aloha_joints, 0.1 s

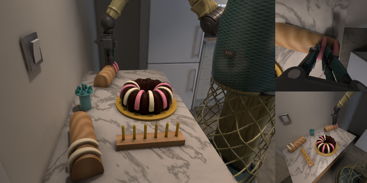R joints 151 33 -13 112 -39 -35 42, 615 -522 102, 1 -1 -100, -62 -79 0, 18. Torso joints 662. Base. Camera 1012 528 462, -45 -77 -46, -87 49 2
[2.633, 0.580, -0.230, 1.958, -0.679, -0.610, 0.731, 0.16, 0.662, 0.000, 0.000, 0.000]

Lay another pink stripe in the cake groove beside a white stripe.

[2.640, 0.581, -0.228, 1.958, -0.681, -0.617, 0.734, 0.12, 0.662, 0.000, 0.000, 0.000]
